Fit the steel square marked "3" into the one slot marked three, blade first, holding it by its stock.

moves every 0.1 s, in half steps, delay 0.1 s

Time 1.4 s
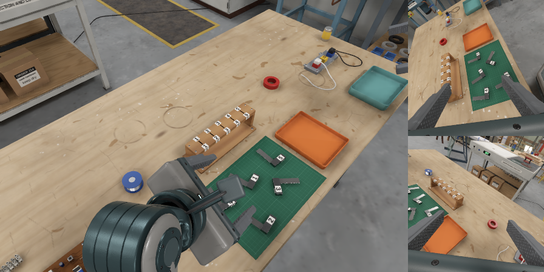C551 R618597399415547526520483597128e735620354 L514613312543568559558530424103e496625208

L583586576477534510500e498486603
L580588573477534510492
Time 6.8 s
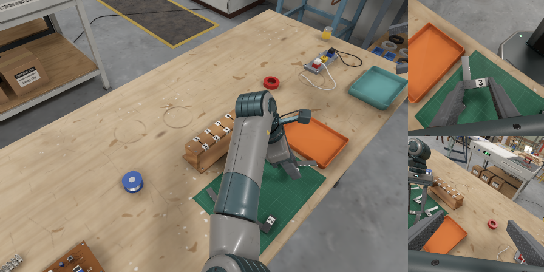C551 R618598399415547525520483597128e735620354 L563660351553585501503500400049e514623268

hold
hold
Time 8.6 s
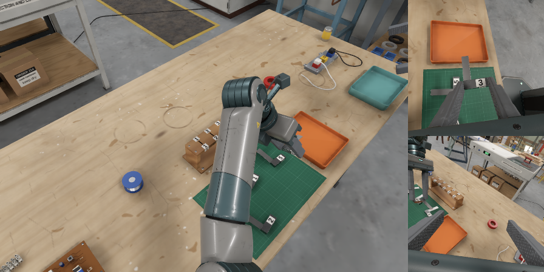C551 R618598399415547525520483597128e735620354 L557644356557581515567465435049e511621267

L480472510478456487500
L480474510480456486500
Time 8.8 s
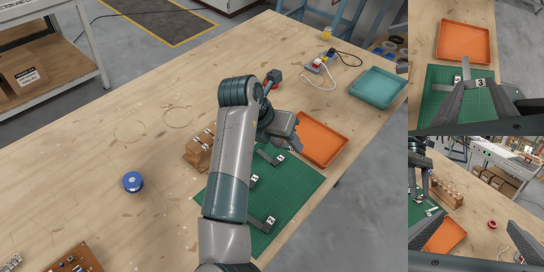C551 R618598399415547525520483597128e735620354 L556642357558580517573459446049e511621266

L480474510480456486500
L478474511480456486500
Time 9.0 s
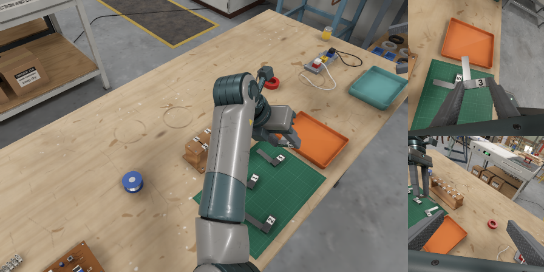C551 R618598399415547525520483597128e735620354 L554640358558579520578453458049e510620266

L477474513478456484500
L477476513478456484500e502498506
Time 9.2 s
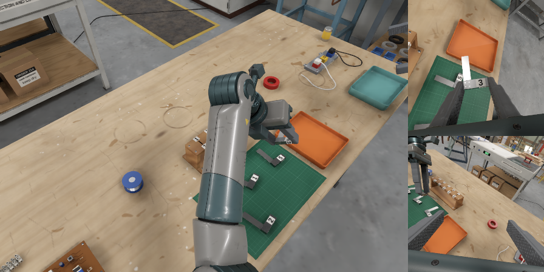C551 R618598399415547525520483597128e735620354 L553639358559578522580449468049e510620266

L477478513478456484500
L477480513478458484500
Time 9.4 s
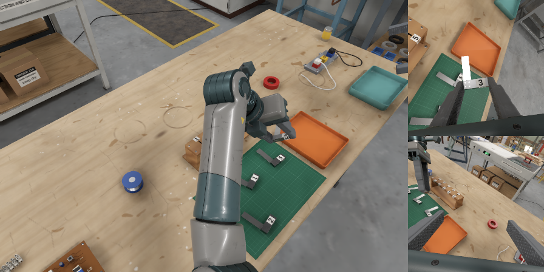C551 R618598399415547525520483597128e735620354 L550636360559577525580442485049e509620266

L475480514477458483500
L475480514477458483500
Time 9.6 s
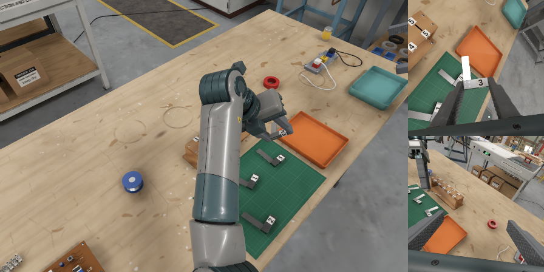C551 R618598399415547525520483597128e735620354 L548635361560576527579438498049e510620266

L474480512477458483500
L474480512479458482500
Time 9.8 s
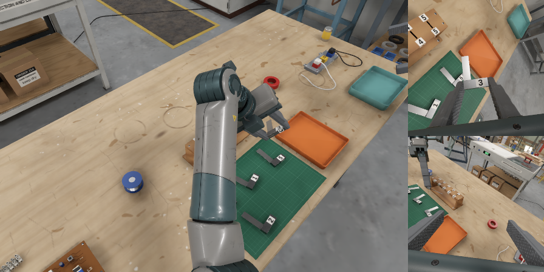C551 R618598399415547525520483597128e735620354 L546633363560574529575435512049e510620266

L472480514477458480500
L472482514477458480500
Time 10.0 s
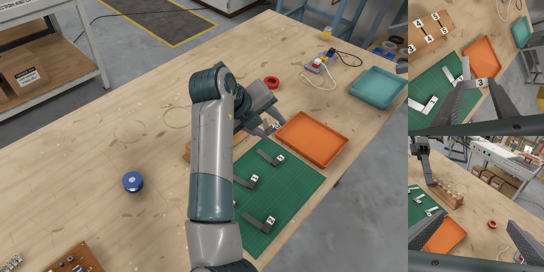C551 R618598399415547525520483597128e735620354 L544632364560573532569432525049e509619266

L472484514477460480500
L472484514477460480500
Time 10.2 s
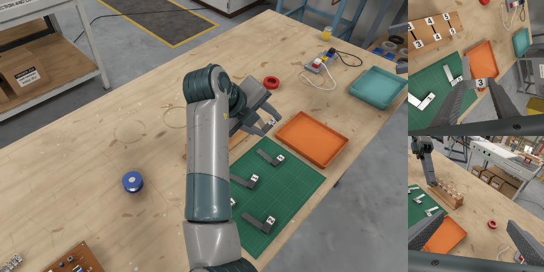C551 R618598399415547525520483597128e735620354 L542631365561572534562431537049e509619266

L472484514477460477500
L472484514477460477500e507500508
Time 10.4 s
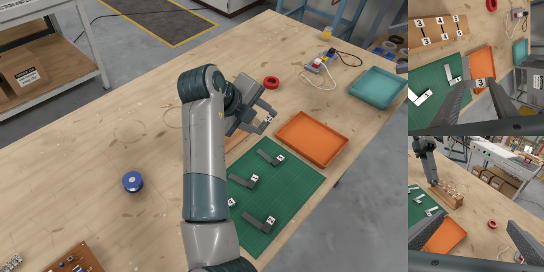C551 R618598399415547525520483597128e735620354 L540630367561571536553430549049e509618266

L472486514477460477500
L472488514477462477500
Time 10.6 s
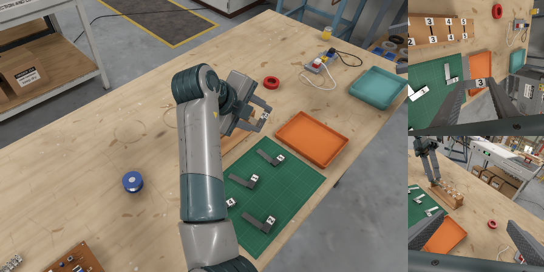C551 R618598399415547525520483597128e735620354 L537628368561569538542431559049e509618266

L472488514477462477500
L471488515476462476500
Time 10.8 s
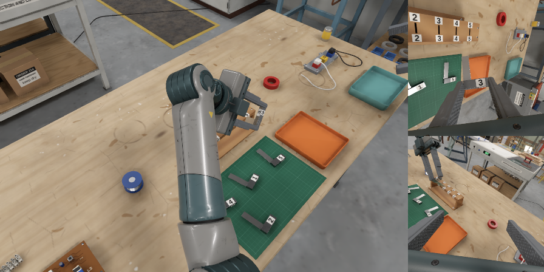C551 R618598399415547525520483597128e735620354 L535628370561568540531432567049e509619267

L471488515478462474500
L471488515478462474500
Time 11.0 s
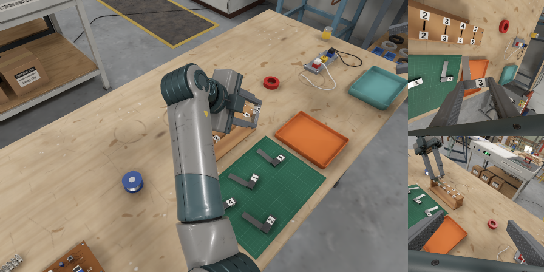C551 R618598399415547525520483597128e735620354 L533627371562566542518436574049e509618267

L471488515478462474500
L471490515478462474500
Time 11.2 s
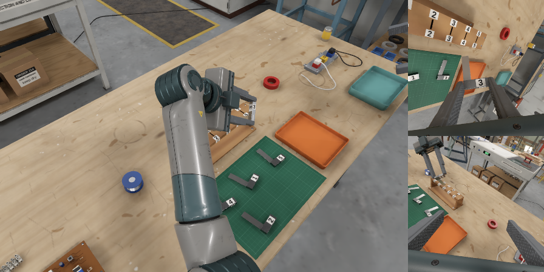C551 R618598399415547525520483597128e735620354 L531626373562565545505440580049e509618267

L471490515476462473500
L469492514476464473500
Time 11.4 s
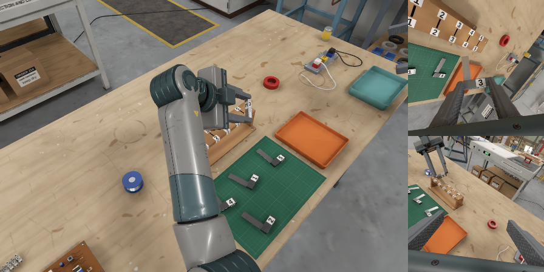C551 R618598399415547525520483597128e735620354 L528625374562563547492445583049e509618268

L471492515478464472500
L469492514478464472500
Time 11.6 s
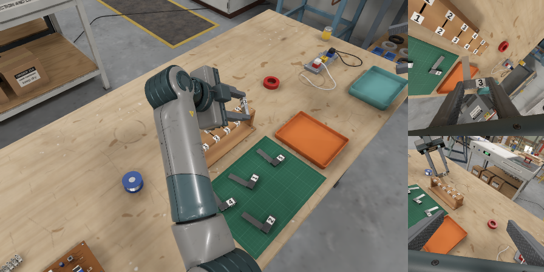C551 R618598399415547525520483597128e735620354 L526625375562562549480453586049e509617268

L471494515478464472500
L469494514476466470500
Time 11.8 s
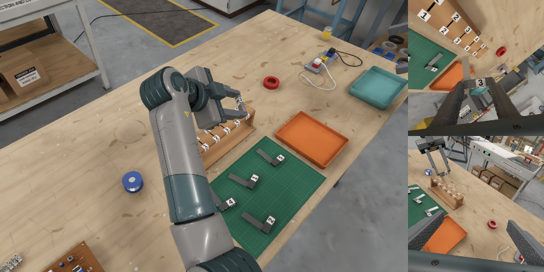C551 R618598399415547525520483597128e735620354 L523625377561560551467460586049e509617268

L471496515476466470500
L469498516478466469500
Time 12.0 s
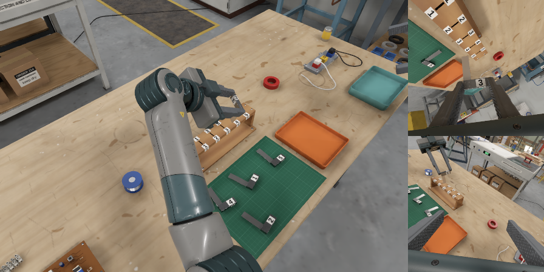C551 R618598399415547525520483597128e735620354 L521624378561558553456469584049e509617268

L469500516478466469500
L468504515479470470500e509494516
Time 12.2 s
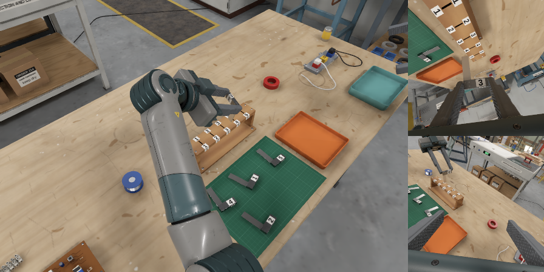C551 R618598399415547525520483597128e735620354 L519624380561557555448477582049e509616269

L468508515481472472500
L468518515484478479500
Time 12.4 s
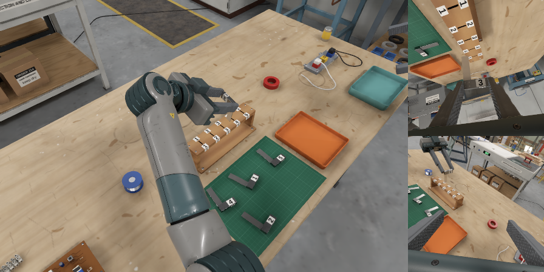C551 R618598399415547525520483597128e735620354 L516625381561555557437489577049e509616270

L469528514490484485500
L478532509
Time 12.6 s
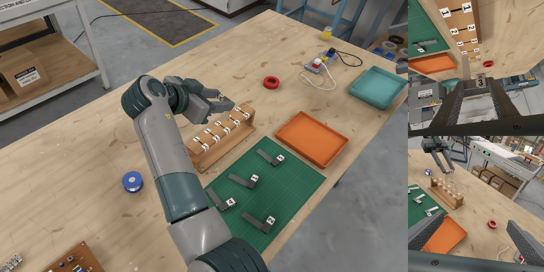C551 R618598399415547525520483597128e735620354 L513627383561554558432497574049e510615271

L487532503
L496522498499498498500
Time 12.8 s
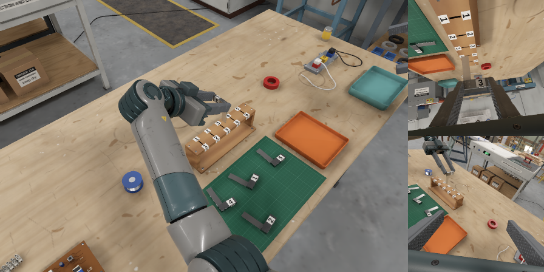C551 R618598399415547525520483597128e735620354 L511629384561553559431499572049e510615272

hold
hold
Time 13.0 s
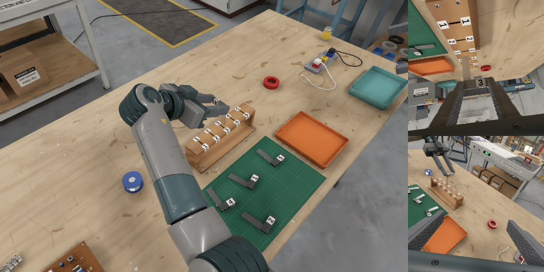C551 R618598399415547525520483597128e735620354 L511632384561553559430500572049e511615272

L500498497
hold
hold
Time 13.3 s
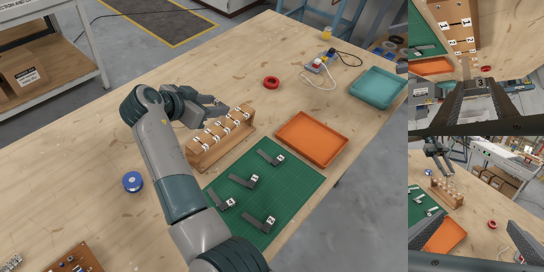C551 R618598399415547525520483597128e735620354 L511632384561553559430500572049e511616271

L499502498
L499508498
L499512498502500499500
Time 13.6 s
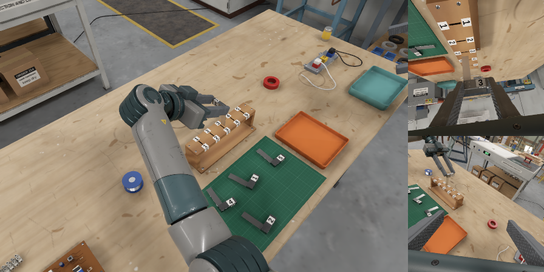C551 R618598399415547525520483597128e735620354 L511632384561553559430500572049e511615272

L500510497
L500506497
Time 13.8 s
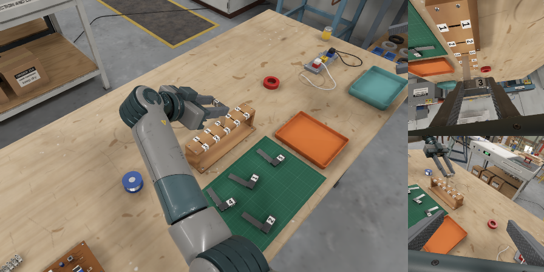C551 R618598399415547525520483597128e735620354 L511633384561553559430500572049e511616272

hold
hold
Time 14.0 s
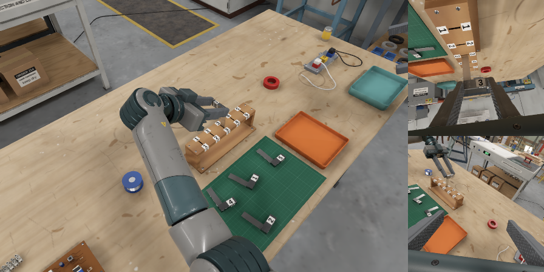C551 R618598399415547525520483597128e735620354 L511634384561552559430500572049e511616272

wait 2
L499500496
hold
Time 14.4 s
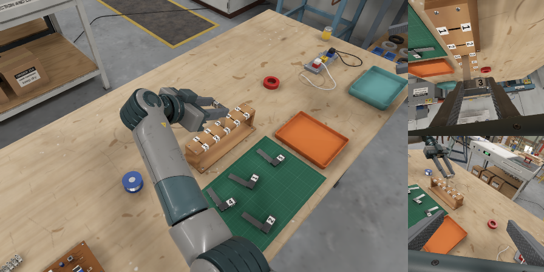C551 R618598399415547525520483597128e735620354 L511634384561552559430500572049e511616272

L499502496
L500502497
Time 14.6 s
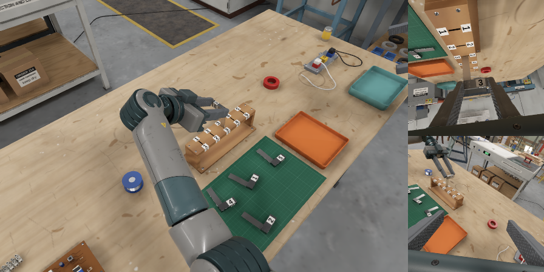C551 R618598399415547525520483597128e735620354 L511635384561552559430500572049e511616271

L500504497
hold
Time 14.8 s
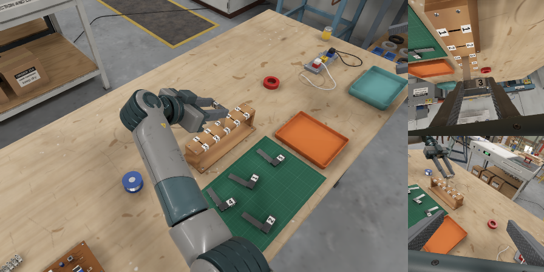C551 R618598399415547525520483597128e735620354 L511635384561552559430500572049e511616271

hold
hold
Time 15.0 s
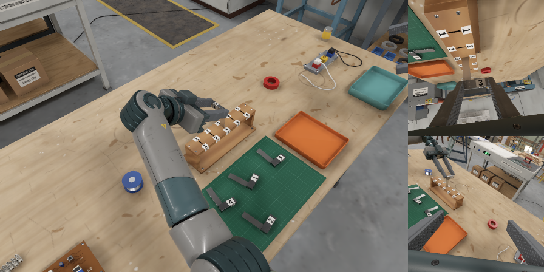C551 R618598399415547525520483597128e735620354 L511635384561552559430500572049e511616271

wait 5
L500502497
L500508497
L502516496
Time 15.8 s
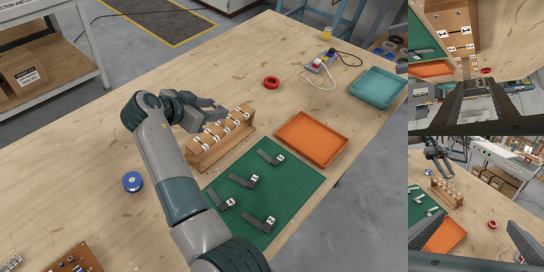C551 R618598399415547525520483597128e735620354 L511636384561552559430500572049e511616271

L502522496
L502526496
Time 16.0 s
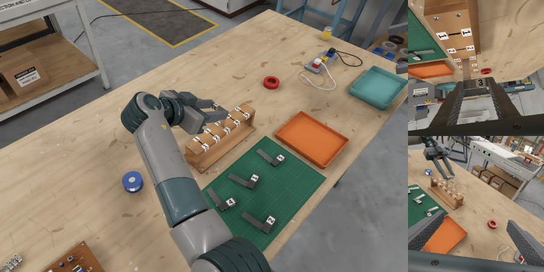C551 R618598399415547525520483597128e735620354 L511637384561552559430500572049e512617271

L499528496
L499530496
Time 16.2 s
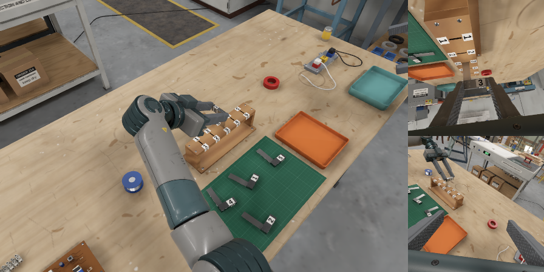C551 R618598399415547525520483597128e735620354 L511639384561552559430500572049e512618271

L499532496
L500530497
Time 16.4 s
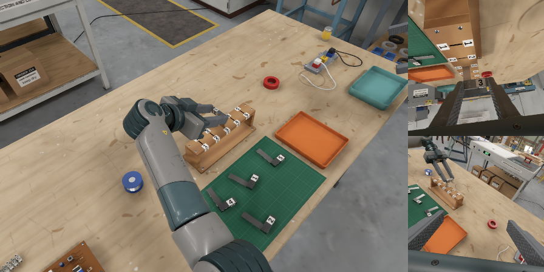C551 R618598399415547525520483597128e735620354 L511642384561552559430500572049e512618271

L500526497
L500522497
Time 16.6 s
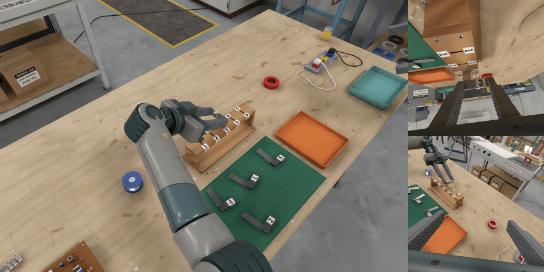C551 R618598399415547525520483597128e735620354 L511644384561552559430500572049e513619271

L500518497
L500512497
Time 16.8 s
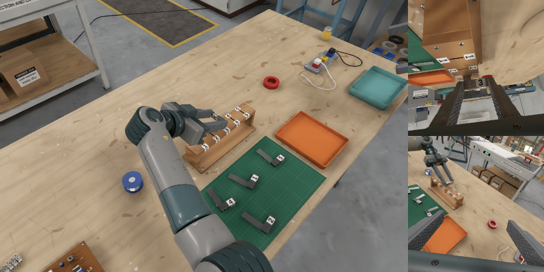C551 R618598399415547525520483597128e735620354 L511647384561552559430500572049e513619271

L499508496
L499504496
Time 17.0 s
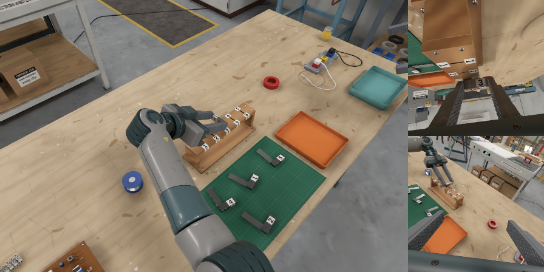C551 R618598399415547525520483597128e735620354 L511648384561552559430500572049e514619271

hold
hold
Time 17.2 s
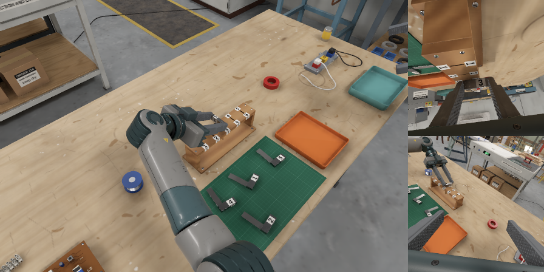C551 R618598399415547525520483597128e735620354 L511649384561552559430500572049e514620271

hold
L500498497500500500527
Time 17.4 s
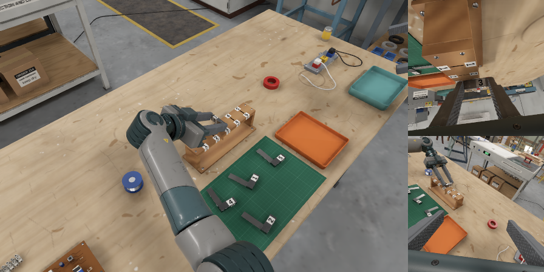C551 R618598399415547525520483597128e735620354 L511649384561552559430500572049e514620271

hold
hold
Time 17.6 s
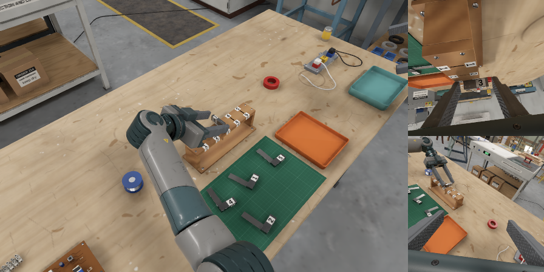C551 R618598399415547525520483597128e735620354 L511649384561552559430500572075e514620271

hold
L498492494
L495482491
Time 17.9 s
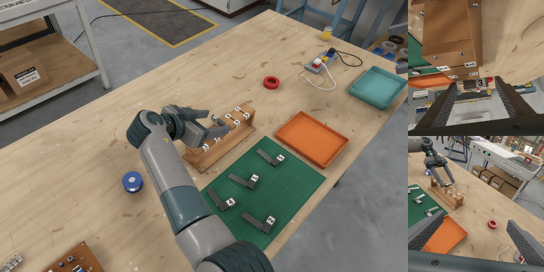C551 R618598399415547525520483597128e735620354 L511649384561552559430500572076e514620271

L487468485500500500507
L482454479
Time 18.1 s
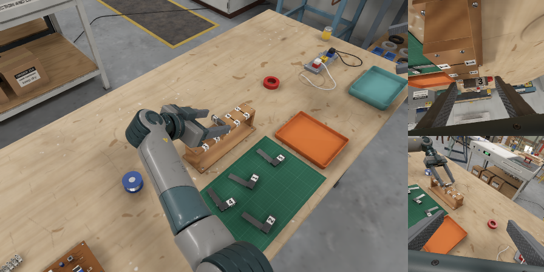C551 R618598399415547525520483597128e735620354 L510648384561552559430500572076e513619271

L476438473500500500515
L472426468e476480491
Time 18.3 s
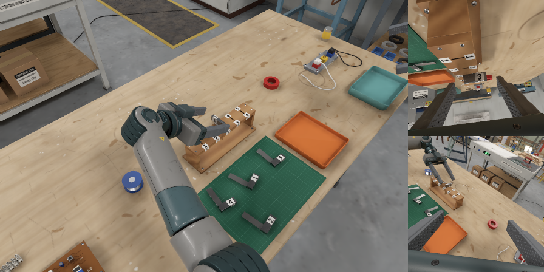C551 R618598399415547525520483597128e735620354 L509645383561553559430500571083e512619270

L470420465500500500515e475478493
L471420467
